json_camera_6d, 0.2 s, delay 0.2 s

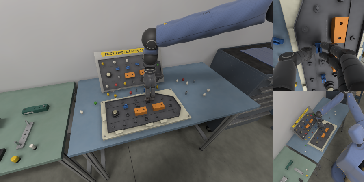R 74 37 755, 1 80 60, 14 59 -79, 7, tips 0 -16 176, 15 14 178, -15 13 177. Head -2 43. Camera 595, 0 -73 -68
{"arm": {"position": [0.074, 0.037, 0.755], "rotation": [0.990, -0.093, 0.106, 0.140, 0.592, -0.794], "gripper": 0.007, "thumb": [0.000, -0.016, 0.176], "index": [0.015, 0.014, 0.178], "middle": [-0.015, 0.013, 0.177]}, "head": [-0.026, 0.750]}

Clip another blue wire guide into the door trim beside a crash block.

{"arm": {"position": [0.075, 0.043, 0.760], "rotation": [0.992, -0.085, 0.095, 0.127, 0.610, -0.782], "gripper": 0.000, "thumb": [0.000, -0.005, 0.172], "index": [0.015, 0.002, 0.173], "middle": [-0.015, 0.006, 0.175]}, "head": [-0.027, 0.750]}
